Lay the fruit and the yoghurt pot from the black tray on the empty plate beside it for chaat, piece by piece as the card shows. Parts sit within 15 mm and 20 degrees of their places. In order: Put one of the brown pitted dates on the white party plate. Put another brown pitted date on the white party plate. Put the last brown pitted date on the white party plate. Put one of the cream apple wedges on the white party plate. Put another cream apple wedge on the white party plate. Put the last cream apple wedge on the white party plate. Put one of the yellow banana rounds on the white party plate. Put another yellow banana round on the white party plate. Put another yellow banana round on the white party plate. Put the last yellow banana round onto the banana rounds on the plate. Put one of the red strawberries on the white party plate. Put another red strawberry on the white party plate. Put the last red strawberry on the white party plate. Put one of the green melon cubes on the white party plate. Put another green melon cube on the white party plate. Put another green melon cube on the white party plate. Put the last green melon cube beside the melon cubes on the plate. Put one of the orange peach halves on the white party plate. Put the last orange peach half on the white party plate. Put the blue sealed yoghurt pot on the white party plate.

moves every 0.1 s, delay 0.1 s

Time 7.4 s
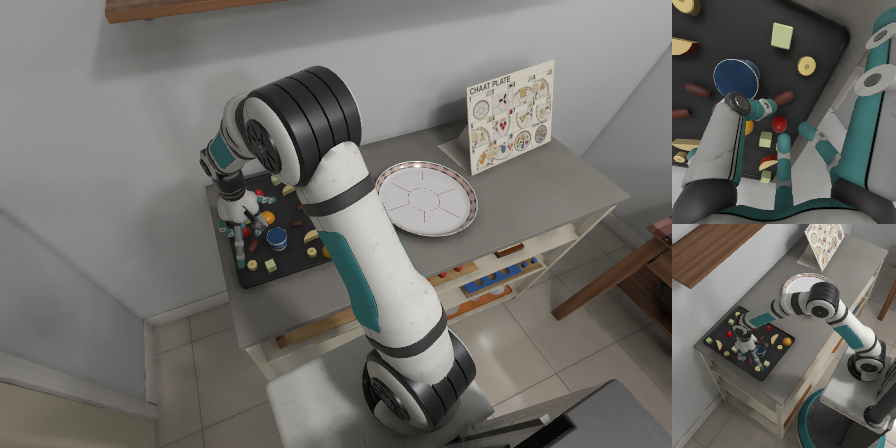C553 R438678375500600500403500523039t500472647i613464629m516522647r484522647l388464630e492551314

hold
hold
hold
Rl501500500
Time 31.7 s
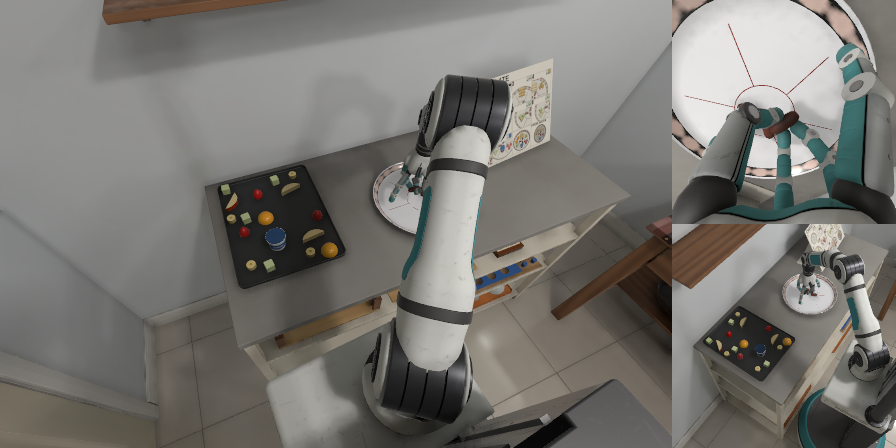C553 R563686423499600499476500597016t500485646i589471645m509513646r490514646l411471645e544566340

R502523500
R499516499
R499510499
R500505498
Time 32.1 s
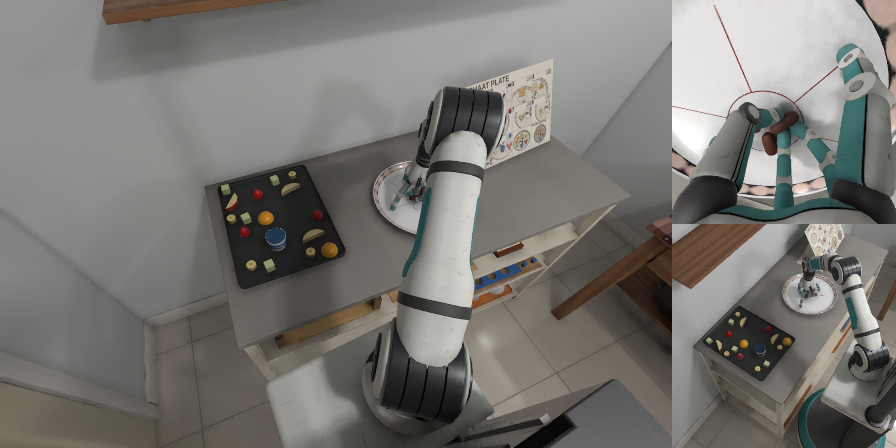C553 R565696424500600500476500597016t500485646i589471645m509513646r490514646l411471645e546572344

hold
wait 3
Rt500505497m499496498r502495498
R499501499500499500500t500501500m500499500r500499500
Rt500499500m500501500r500501500
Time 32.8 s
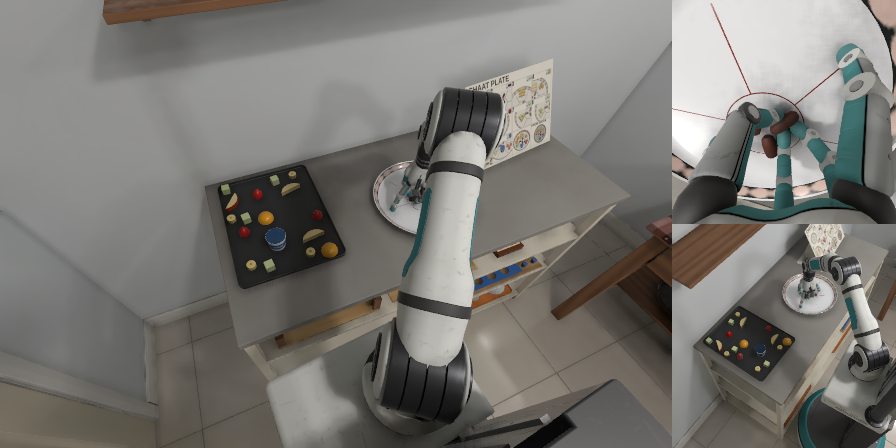C553 R565697424500600500476500597016t500485646i589471645m509513646r490514646l411471645e546572345

Rm501501500r499501500
Rt500499500r499501500
Rt500498500i502499499m501501500r499501500l498499499
Rt500494500i503499499m504504500r496504500l497499499
R500501498t500491500i513496493m505506500r495506500l489496494
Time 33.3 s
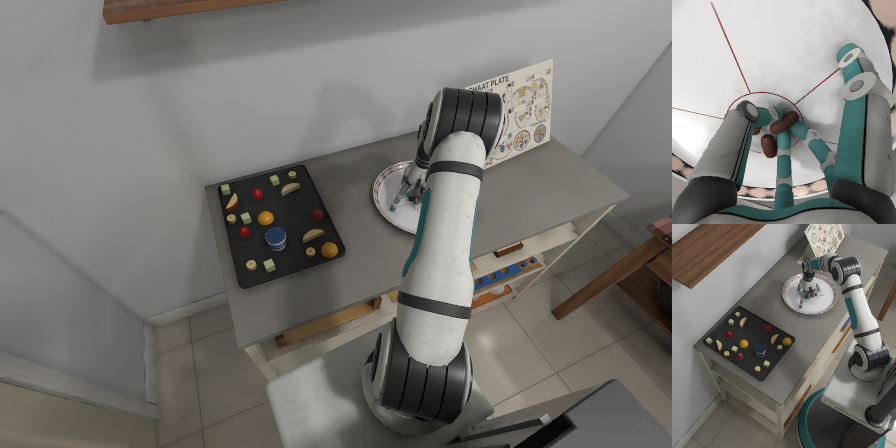C553 R565697424500600500475500597020t500483646i590471645m510515646r489516646l410471644e546572345

Rt500490500i516495491m506507500r494507500l487496492
Ri515495490m504505501r496505501l487496492
Rt500491501i511496492m505507501r495507501l490497493
R500498499t500489501i504498496m507509501r493509501l492497494
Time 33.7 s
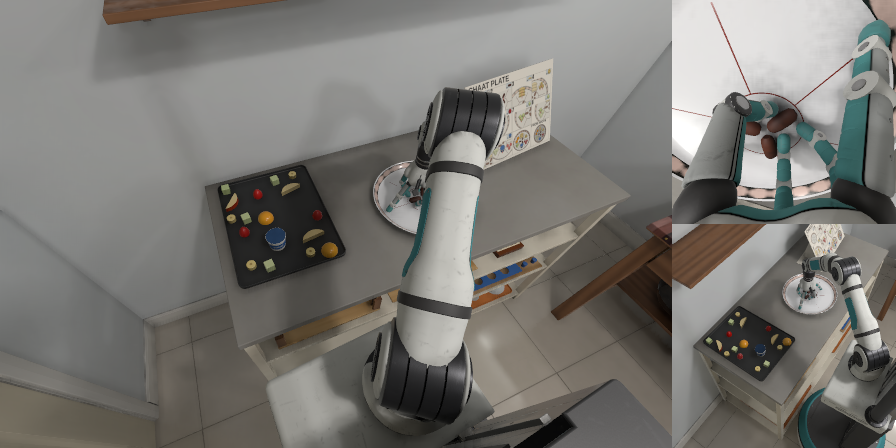C553 R565697424500600500475500597035t500474645i606465635m515520646r485521645l396466636e546573345

R500493499t500489501i504499497m508510501r493510501l493498494
R500486499t500496501i504499497m504506501r495506501
R499476498t500503500m499499500r501499500l497499497
R497469498500503500500t500505500i504499496m497496500r504495500
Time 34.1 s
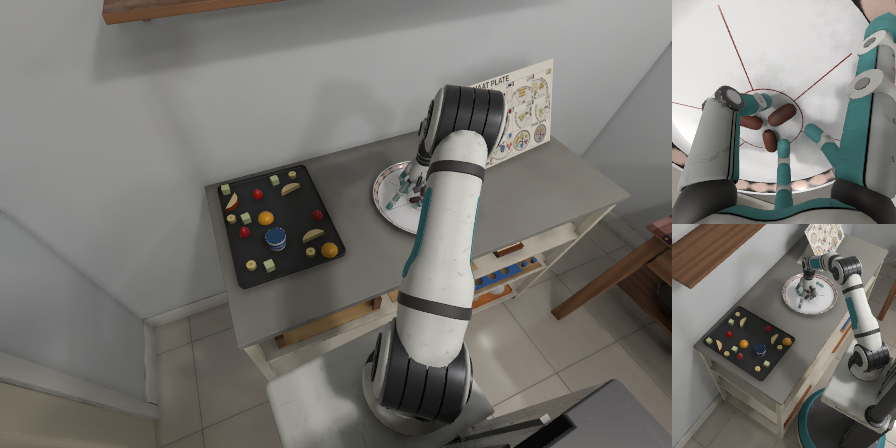C553 R565693423500600500475500597057t500464647i609464632m521529647r478530647l389464630e546571344

R486468498500512500500t500504500l499499499
R473472498500520500500
R460481498500525500500i504499496
R451491497500528500500i503499497
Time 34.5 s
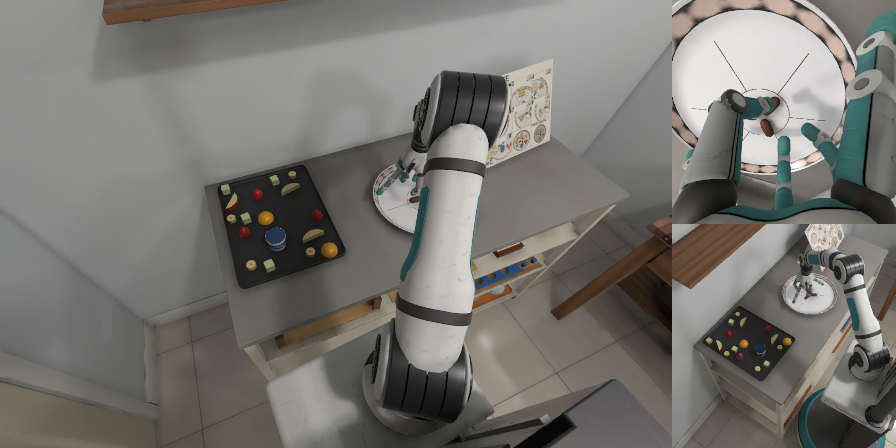C553 R557680423500600500497500600046t500469647i610465632m519525647r482525647l387463629e542563339

R448496497500529500500
R448498497500529500500
R448499496500529501500i504499496
R448499497500529501500
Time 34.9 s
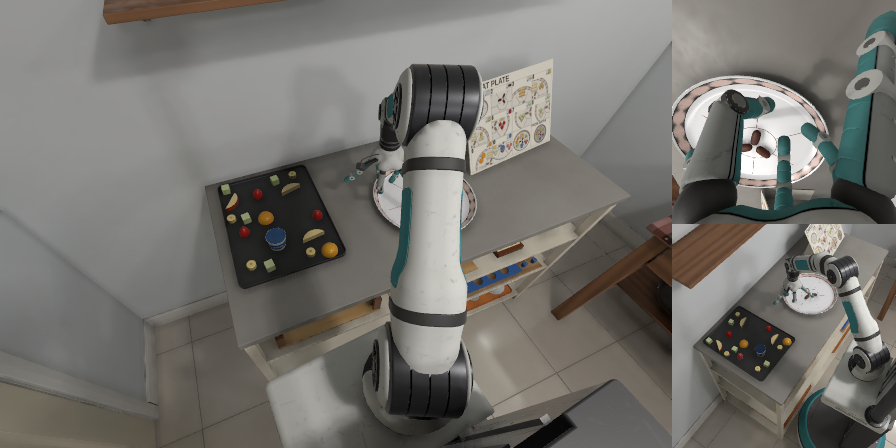C553 R534679422501600500540500591046t500469647i610464632m518525647r482525647l387463629e532560337

R448499497500529501500i502499497
R448499497500529500500
R448499497500529500500
R448499497501529501500i502499498
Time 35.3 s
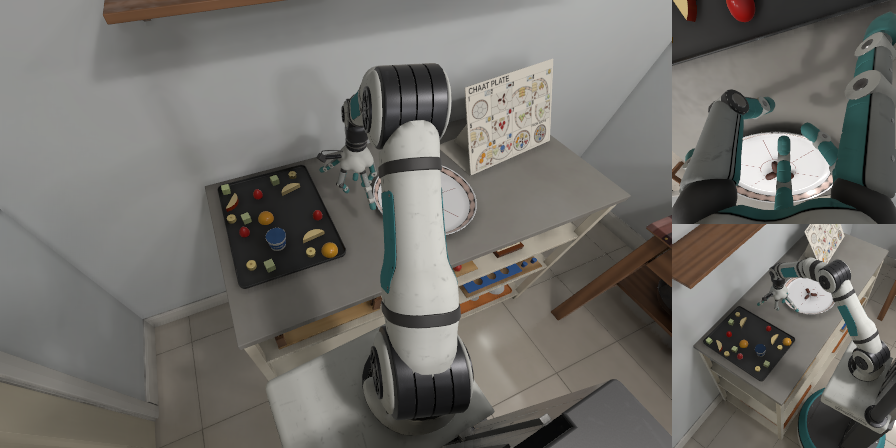C553 R510679421501600500576500565046t500469647i609465633m518525647r482525647l387463629e522560337

R449499497501529501500i502499498
R449499497500528501500
R449500497500528501500i504499496
R449499497500529500500
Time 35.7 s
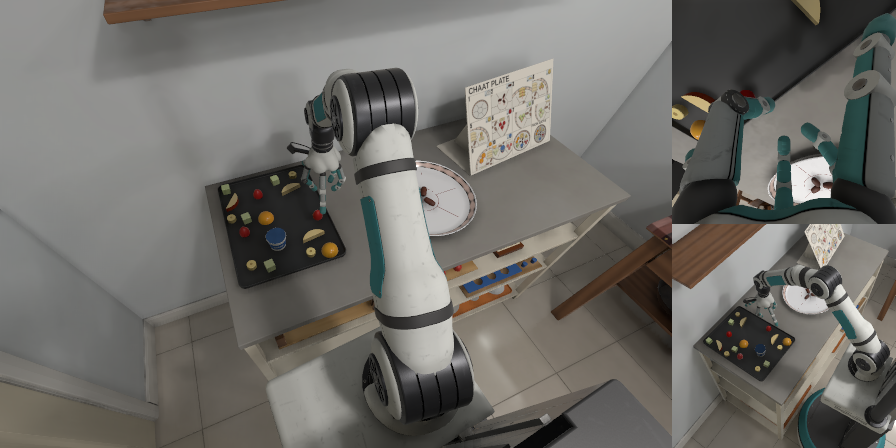C553 R487679420500600500597500526046t500469647i608465633m518525647r482525647l387463629e512562337

R448499497500529500500
R448499497500528501500
R449499497500522501500
R449499497500515501500
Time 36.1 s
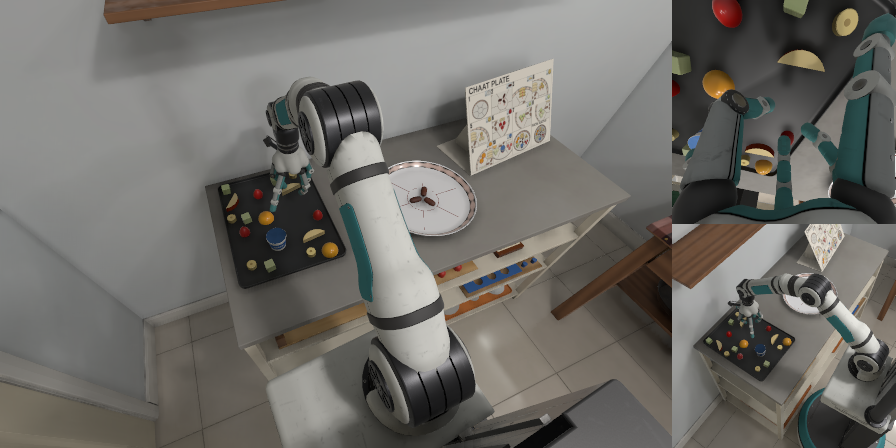C553 R463679419500600500599500483046t500469647i609465633m518525647r482525647l387463629e501567337

R449499497501508501500
R449499497
R450499497
R451499498
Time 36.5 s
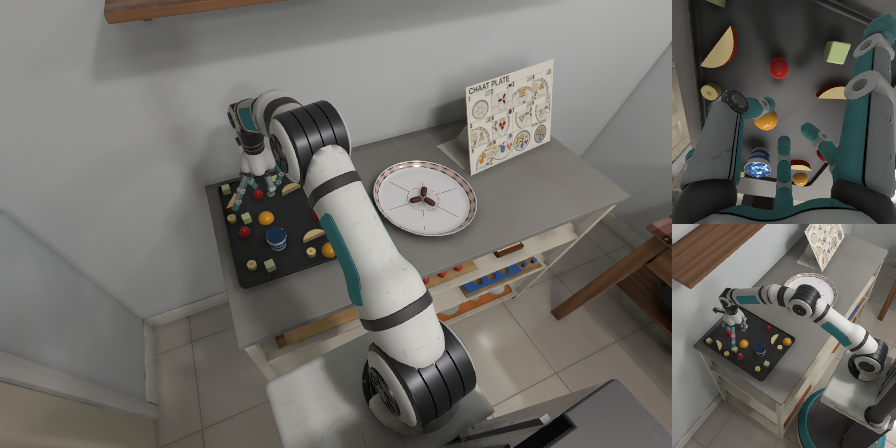C553 R440679418500600500596500473046t500469647i609465633m518525647r482525647l387463629e490574338

R454500498
R459501497
R468504498
R478508499
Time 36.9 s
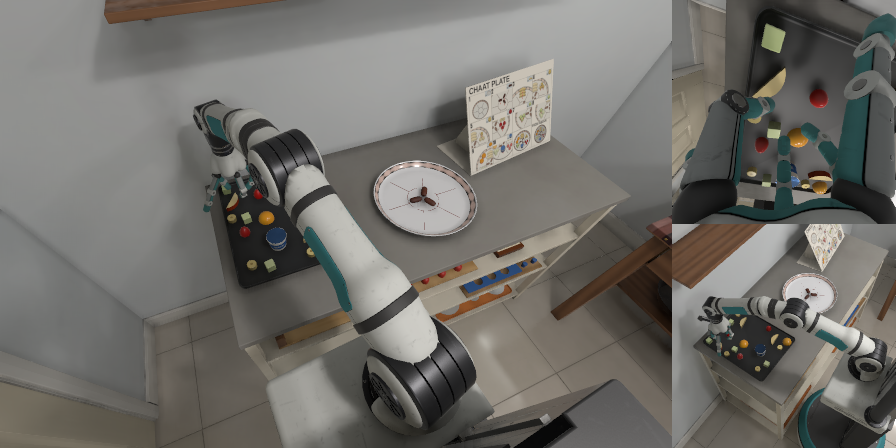C553 R420680417500600500596500473046t500469647i609465633m518525647r482525647l387463629e480587338

R488509499
R495508499
hold
R502501499500500500500
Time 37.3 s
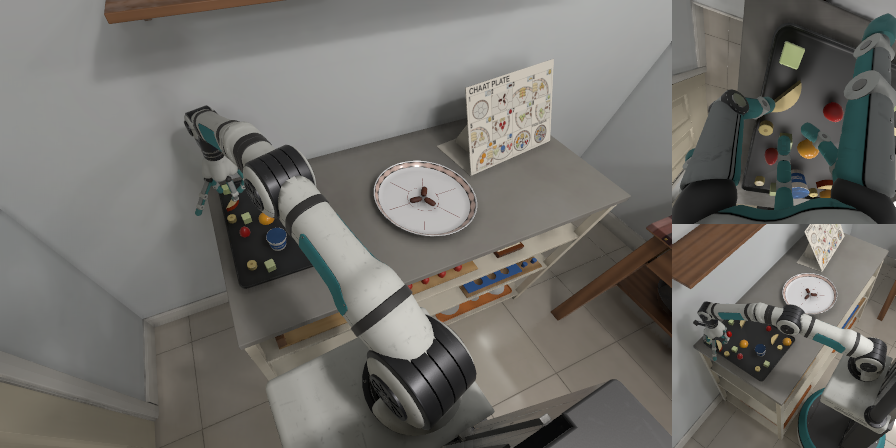C553 R415684417500600500596500473046t500469647i609465633m518525647r482525647l387463629e476595339

hold
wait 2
R504498492t500499500m501501500r499501500
R507498485500498500500
R506497486500486500500
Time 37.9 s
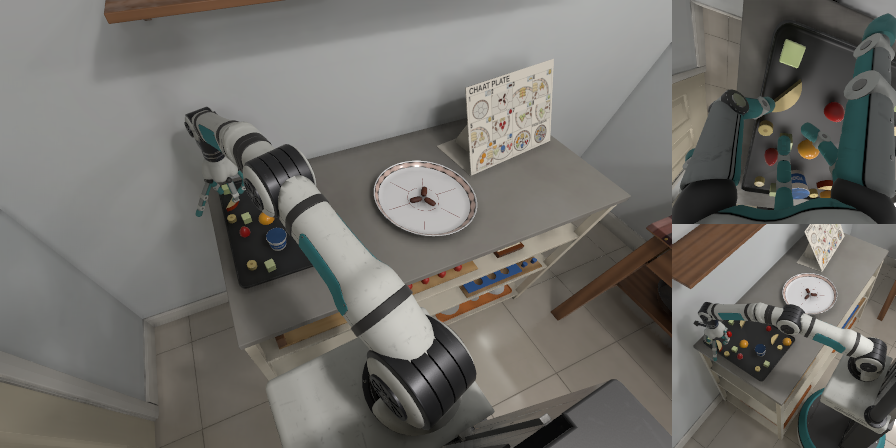C553 R416684416500600500596500473046t500469647i609465633m519525647r482525647l387463629e477593338

R504498492500473500500
R503499495500467500500
R503499497500465500500
R503499497499464500500
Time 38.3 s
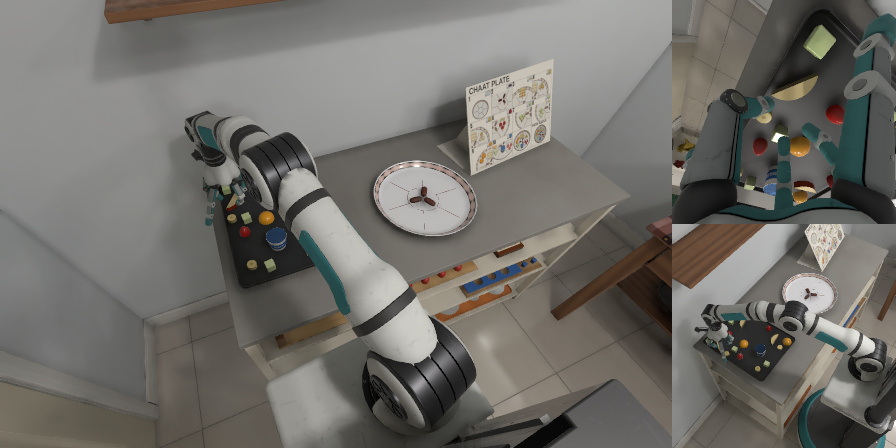C553 R417684412500600500600500501048t500468647i609465633m519526647r481526647l387463629e477587336

R503499497499464500500
R502499499500464501500
R501498500500464501500
R501498500500464500500
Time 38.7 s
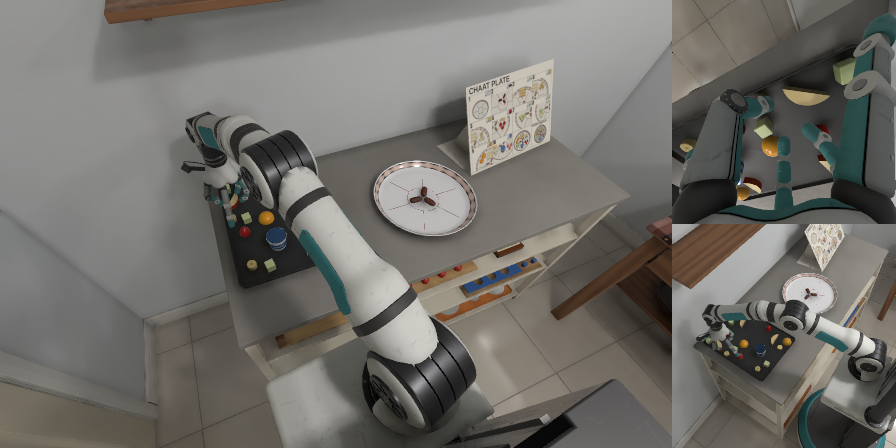C553 R417684411500600500580500560048t500468647i609465633m519526647r481526647l387463629e478586336

R501499500500464500500
R501499501500464500500
R500499503500464500500
R500499504500464500500
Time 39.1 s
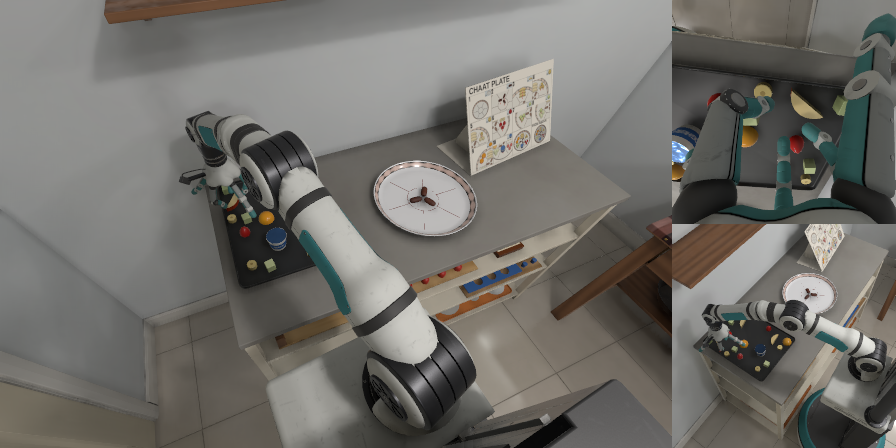C553 R417684411500600500536500593048t500468647i609465633m519526647r481526647l387463629e478587336

R500499504500463500500
R499498504501463500500
R499499504500464500500
R499499505500464500500
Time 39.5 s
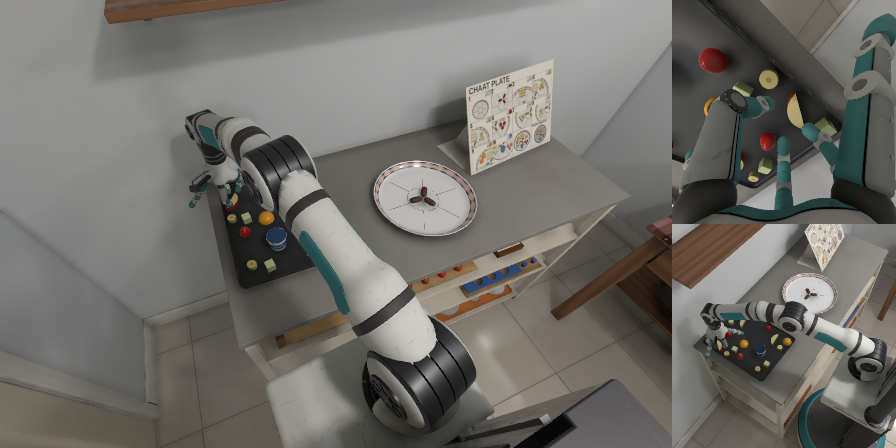C553 R416684413500600500480500598048t500468647i609465633m519526647r481526647l387463629e477589337

R499499506500464501500
R499499506500464500500
R500499505500465500500
R499499504500467500500
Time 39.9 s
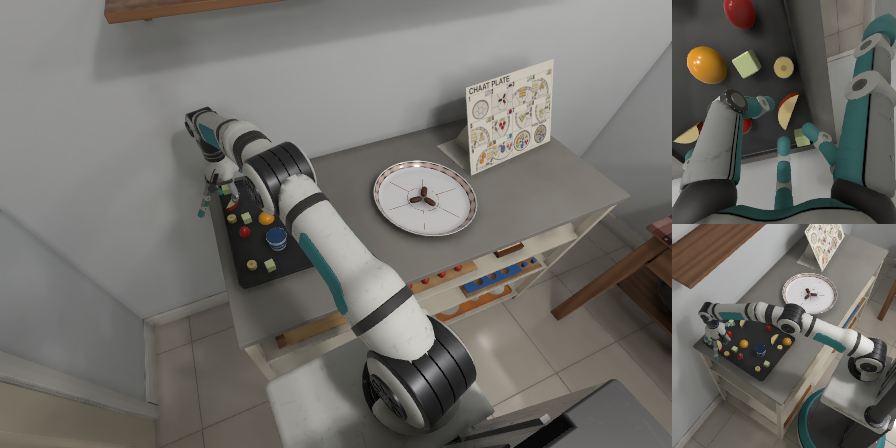C553 R415684416500600500431500572048t500468647i609465633m519526647r481526647l387463629e476594339

R500499504500471500500
R500499503500476501500
R501499501500481501500
R501498500501487500500
